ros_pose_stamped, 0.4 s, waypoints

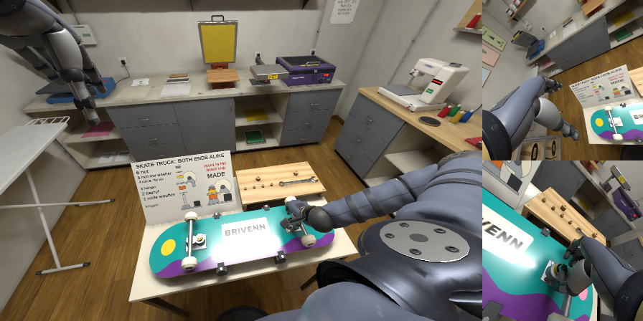R 332 -376 956, 0 0 -100, 96 -29 0, 17, tips 15 24 107, 17 68 108, 6 43 74, -10 40 66, -21 39 60. L 467 47 1505, 0 0 -100, -100 0 0, 96, tips 15 12 123, 21 -106 124, 4 -106 125, -13 -107 122, -28 -104 102. Base. Camera 122 -40 1629, 64 -33 -70, -46 -89 0
right_pose: {position: {x: 0.3324, y: -0.3760, z: 0.9563}, orientation: {x: -0.805, y: -0.594, z: 0.002, w: 0.001}}
right_gripper: {position: 0.0165}
right_thumb: {thumb_x: 0.0151, thumb_y: 0.0241, thumb_z: 0.1071}
right_index: {index_x: 0.0171, index_y: 0.0681, index_z: 0.1078}
right_middle: {middle_x: 0.0063, middle_y: 0.0432, middle_z: 0.0741}
right_ring: {ring_x: -0.0099, ring_y: 0.0400, ring_z: 0.0661}
right_little: {little_x: -0.0211, little_y: 0.0389, little_z: 0.0596}
left_pose: {position: {x: 0.4670, y: 0.0467, z: 1.5045}, orientation: {x: -0.708, y: 0.707, z: 0.000, w: 0.000}}
left_gripper: {position: 0.0960}
left_thumb: {thumb_x: 0.0151, thumb_y: 0.0120, thumb_z: 0.1231}
left_index: {index_x: 0.0211, index_y: -0.1056, index_z: 0.1242}
left_middle: {middle_x: 0.0040, middle_y: -0.1062, middle_z: 0.1253}
left_ring: {ring_x: -0.0125, ring_y: -0.1069, ring_z: 0.1215}
left_little: {little_x: -0.0281, little_y: -0.1044, little_z: 0.1022}
base: {forward: 0.0000, left: 0.0000, turn_left: 0.000}

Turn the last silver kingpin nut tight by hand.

right_pose: {position: {x: 0.3110, y: -0.3822, z: 0.9569}, orientation: {x: -0.805, y: -0.593, z: 0.001, w: -0.001}}
right_gripper: {position: 0.0153}
right_thumb: {thumb_x: 0.0179, thumb_y: 0.0253, thumb_z: 0.1074}
right_index: {index_x: 0.0171, index_y: 0.0682, index_z: 0.1079}
right_middle: {middle_x: 0.0063, middle_y: 0.0432, middle_z: 0.0742}
right_ring: {ring_x: -0.0100, ring_y: 0.0400, ring_z: 0.0653}
right_little: {little_x: -0.0209, little_y: 0.0393, little_z: 0.0593}
left_pose: {position: {x: 0.4681, y: 0.0484, z: 1.5041}, orientation: {x: -0.708, y: 0.707, z: 0.000, w: -0.001}}
base: {forward: 0.0002, left: 0.0000, turn_left: 0.001}
